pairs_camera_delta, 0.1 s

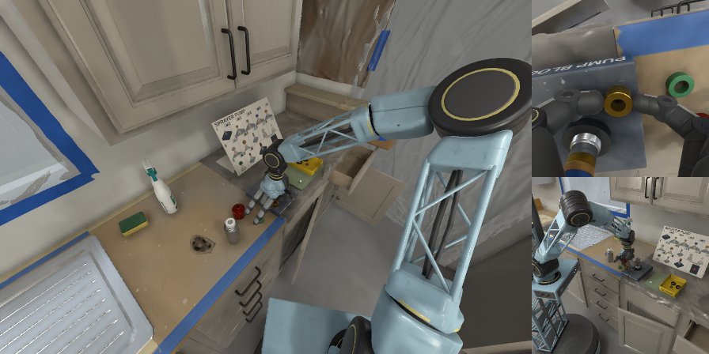R 39 121 853, -1 72 69, -79 43 -45, 29, tips 0 -30 158, 30 124 157, 0 23 160, -30 125 157. Base. Head 10 44. Camera 1640, 0 -72 -70

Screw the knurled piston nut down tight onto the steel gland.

position x=+0 y=+0 z=+0 grip=-18 thumb thumb_x=+0 thumb_y=+9 thumb_z=-4 index index_x=+0 index_y=-7 index_z=+6 middle middle_x=+0 middle_y=-10 middle_z=-6 ring ring_x=+0 ring_y=-7 ring_z=+6 | base forward=+0 left=+0 turn_left=+0.0
